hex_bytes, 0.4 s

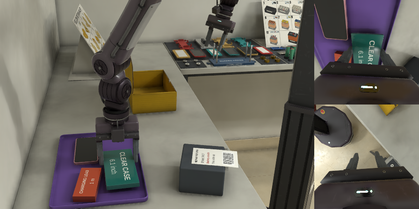R 240 434 1554, -28 95 -14, -84 -17 52, 49. L -104 563 875, 0 100 0, 99 0 15, 82. Base. Camera 594, 0 42 91, 100 0 0

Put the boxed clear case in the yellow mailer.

7FF7FD7FE8008008008CDB43A8F52A7FE8037E162D800800800
